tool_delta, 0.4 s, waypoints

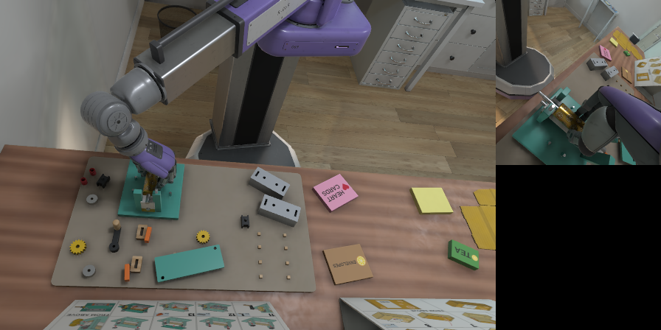R -105 688 439, -21 98 0, 97 21 9, 21, tips 16 29 122, 20 65 123, 4 65 123, -12 64 120, -27 60 108. Base. Camera 766, 14 81 58, 98 -18 0

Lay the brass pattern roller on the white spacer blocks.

R500500501500500500501t500499500i500501500m500501500r500501500l500501500 B500500500
